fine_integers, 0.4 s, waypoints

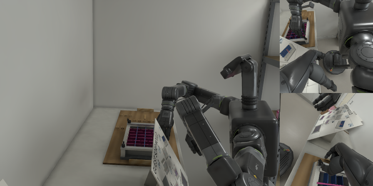R 376 22 118, 0 0 -100, 2 100 0, 11, tips 15 29 124, 15 65 126, 7 44 74, -10 40 66, -21 39 59. L 177 263 200, -58 5 -82, -35 89 30, 96, tips 15 12 123, 21 -106 124, 4 -106 125, -13 -107 122, -28 -104 102. Base. Camera 201 1240 659, 24 -94 -25, -97 -26 4
37641,2170,11764,-359,-31393,16,1075,1509,2865,12420,1492,6487,12552,651,4393,7393,-966,4035,6572,-2125,3908,5924,17723,26313,20043,5736,-24768,-2464,9600,1506,1200,12308,2109,-10568,12423,398,-10622,12529,-1254,-10690,12154,-2813,-10439,10221,0,0,0

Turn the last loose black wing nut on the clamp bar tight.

37703,2128,11672,13086,-28556,-20,1057,1561,2896,12457,1499,6547,12548,639,4393,7353,-971,4040,6522,-2101,3909,5927,17808,26310,20050,5736,-24767,-2472,9600,1506,1199,12309,2109,-10566,12424,398,-10619,12530,-1254,-10689,12154,-2812,-10438,10222,-4,-6,-2
